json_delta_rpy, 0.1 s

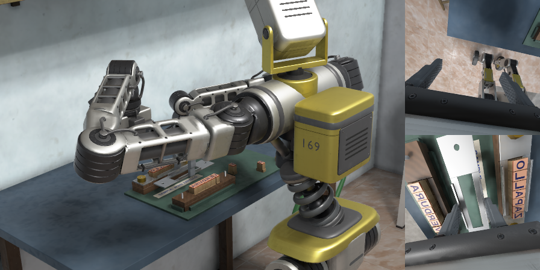R 479 -72 65, 1 0 -100, 100 2 1, 45. L 287 295 272, 0 0 -100, 0 -100 0, 110. Base. Camera -811 1214 895, 64 -68 -37, -74 -68 -3

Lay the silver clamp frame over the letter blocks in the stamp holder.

{"right": {"position": {"x": -17.1, "y": 1.0, "z": 4.9}, "grip": 0.32}}
